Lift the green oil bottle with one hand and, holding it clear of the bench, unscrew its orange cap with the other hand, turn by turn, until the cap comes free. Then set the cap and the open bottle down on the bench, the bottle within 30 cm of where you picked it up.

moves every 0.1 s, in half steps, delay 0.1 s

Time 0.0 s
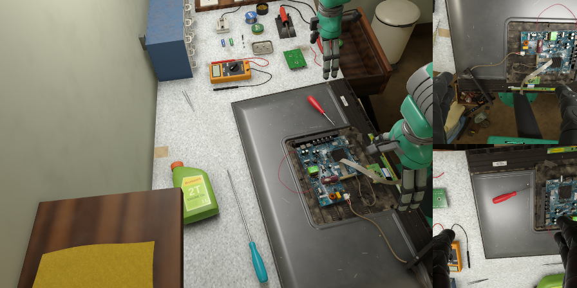C556 R555668432500600500516500401126t500425646i512574647m488574647e611573449 L572658331500600500484500599126t500575645i512426647m488426647e630566340

hold
L486506502500514503500
L464518509501536506500
L442528515500558510500
L428536518498576513500
L420544522496586517500
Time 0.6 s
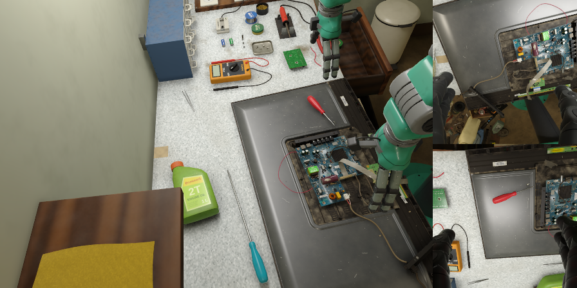C556 R555668432500600500516500401126t500425646i512574647m488574647e611573449 L560663334494600501524500597126t500575645i512426647m488426647e623571339

L416546521494590518500
L414544520492590519500
L413544522489590519500
L413544522486590520500
L416544521485588521500
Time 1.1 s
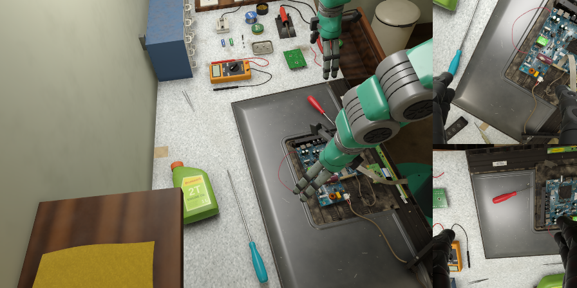C556 R555668432500600500516500401126t500425646i512574647m488574647e611573449 L537675340481598504587515546126t500575645i512426647m488426647e609583339

L416546521482588522500
L414544520479588522500
L416542521477586523500
L418548522475584521500
L415546523474584523500
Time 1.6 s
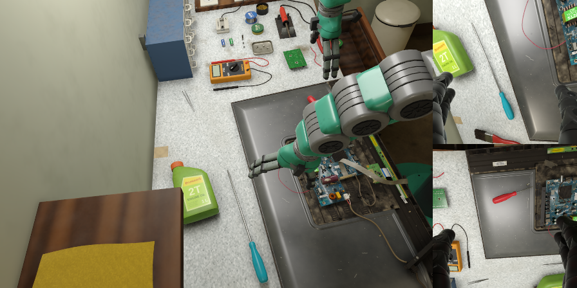C556 R555668432500600500516500401126t500425646i512574647m488574647e611573449 L514687346468595506588532466126t500575645i512426647m488426647e595598343

L416548521471584523500
L417550520468584524500
L416548521465582524500
L417550520463580525500
L414550520463580525500
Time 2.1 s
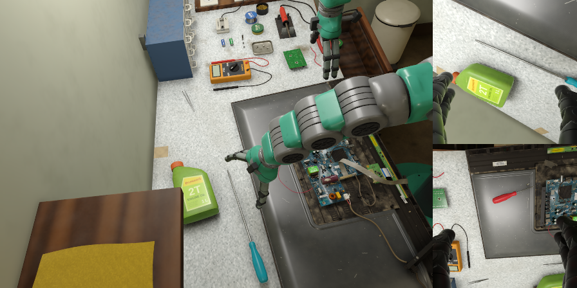C556 R555668432500600500516500401126t500425646i512574647m488574647e611573449 L491700352456590509530524408126t500575645i512426647m488426647e582617349

L426544518467572523500
L441538514470558521500
L463524510480536515500
L483512503491514509500
hold
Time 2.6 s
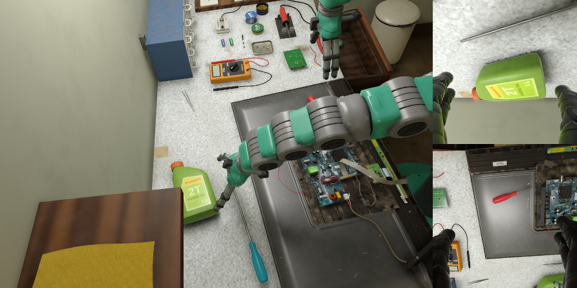C556 R555668432500600500516500401126t500425646i512574647m488574647e611573449 L477708355449585511486504401126t500575645i512426647m488426647e574631351

L500498500
hold
L497512498
L493530493
L491546489
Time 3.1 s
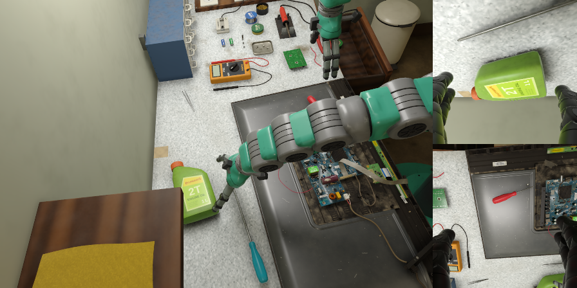C556 R555668432500600500516500401126t500425646i512574647m488574647e611573449 L477710354448585511486504401126t500575645i512426647m488426647e573633351

L490554490
L493556500
L496548509
L500530520
L505514528
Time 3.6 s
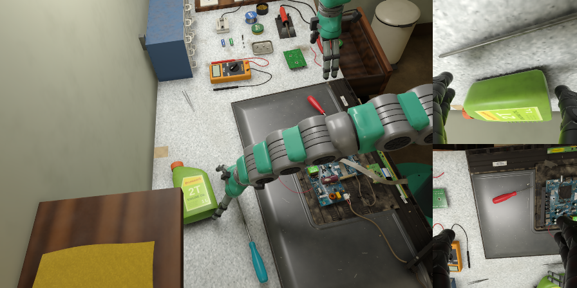C556 R555668432500600500516500401126t500425646i512574647m488574647e611573449 L475723355448585511486504401126t500575645i512426647m488426647e571642351

L511502533
L514498535
L517502534
L516504533
L513500534
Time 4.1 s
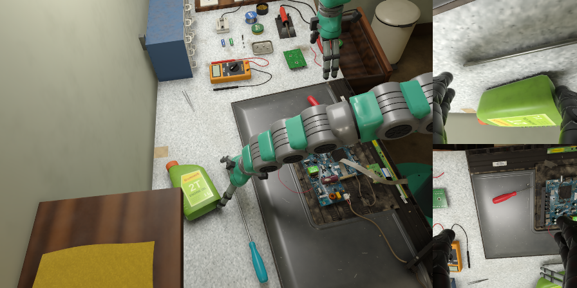C556 R555668432500600500516500401126t500425646i512574647m488574647e611573449 L479723365448585511486503401126t500575645i512426647m488426647e573638357

L512500535
L509500536
L507500539
L504498535
L502498528
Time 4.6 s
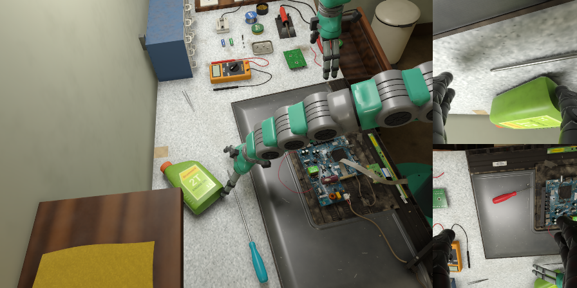C556 R555668432500600500516500401126t500425646i512574647m488574647e611573449 L481723374448585511486504401126t500575645i512426647m488426647e574636363

L501500516
L500500507
hold
hold
L502498497500502500500
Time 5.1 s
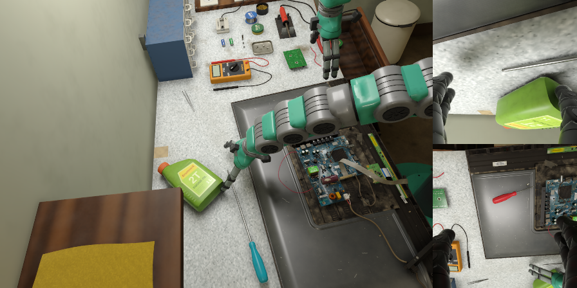C556 R555668432500600500516500401126t500425646i512574647m488574647e611573449 L481723377448585511486504401126t500575645i512426647m488426647e574636365

L505490489
L506476477499504502500
L499456460497516508500
L491442444495528514500
L482442436496532517500
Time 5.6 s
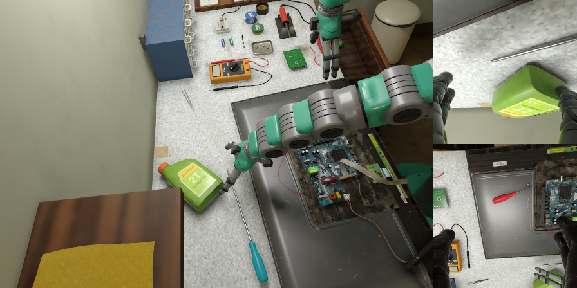C556 R555668432500600500516500401126t500425646i512574647m488574647e611573449 L481714368445582515474500403126t500575645i512426647m488426647e577629356

L477448437497534518500
L475464435496536519500e502518435
L475478438496536519500
L480488446496530517500
R500500500 L483492458496522512500
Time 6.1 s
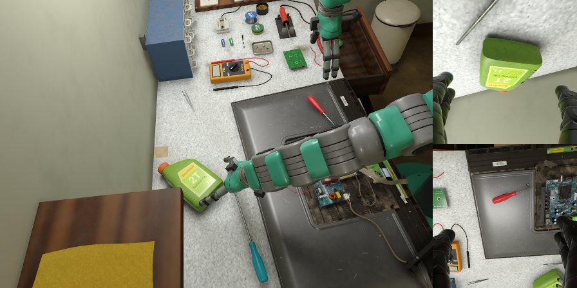C556 R555668432500600500516500401126t500425646i512574647m488574647e611573449 L475705352439573531446490416126t500575645i512426647m488426647e576634339

L491496479499512509500
L496498492499504504500
hold
hold
L492516504
